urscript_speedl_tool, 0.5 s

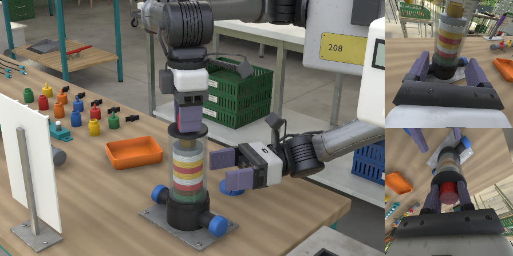R -7 365 841, 0 100 0, 21 0 -98, 35. L 61 482 866, -95 0 -33, -33 0 95, 74. Base. Camera 582, 0 41 91, 100 0 0

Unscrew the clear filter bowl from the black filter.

speedl(in_tool([0.000, 0.000, -0.001, 0.00, 0.00, -2.11]), a=5) # right
rq_move(255) # right
speedl(in_tool([0.000, 0.000, 0.000, 0.00, 0.00, 0.00]), a=5) # left
rq_move(54) # left
set_base([0.000, 0.000, 0.000])
